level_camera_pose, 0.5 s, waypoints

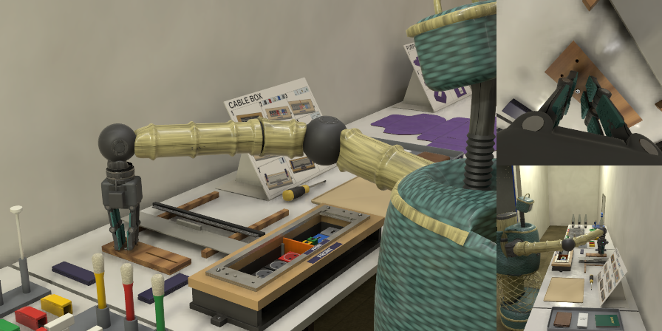R -297 659 1539, 1 100 0, 99 -1 -14, 18. Base. Camera 698, -1 30 95, 100 2 0
R426665635501600500599499486018 B500500500

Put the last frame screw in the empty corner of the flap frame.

R426667635501600500599499486000
